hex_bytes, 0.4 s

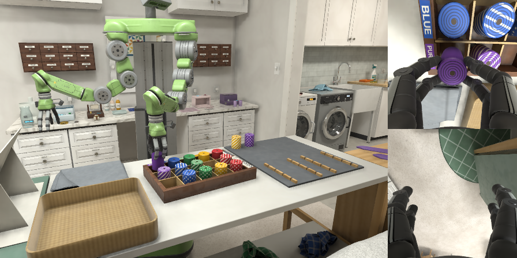R -793 356 1370, 0 100 0, 13 0 -99, 126, tips 18 -74 147, 18 74 147, -18 74 147, -18 -74 147. L -165 416 1070, 0 100 0, 45 0 -89, 34, tips 18 25 146, 18 -25 146, -18 -25 146, -18 25 146. Base. Camera 535, 0 27 96, 100 1 0

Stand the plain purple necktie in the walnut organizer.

8008008008008008000008008008008008008008008008008008008007FB7FC9D5800800800D84800800800800800800800800800800800800800800800
